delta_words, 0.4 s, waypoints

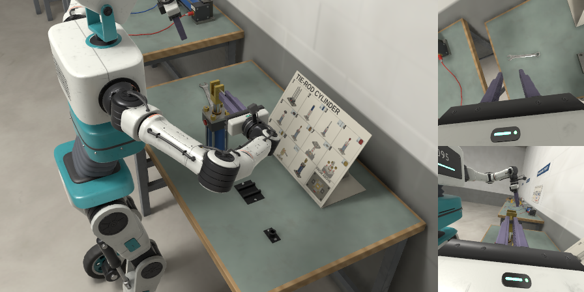R 26 948 1352, -46 0 89, 89 -1 46, 10. L -139 968 1815, 25 94 24, 29 16 -94, 46. Base. Camera 1278, 0 65 76, 100 -1 0

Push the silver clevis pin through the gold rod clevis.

R left 4 away 9 tipaway 0 close 10 L right 0
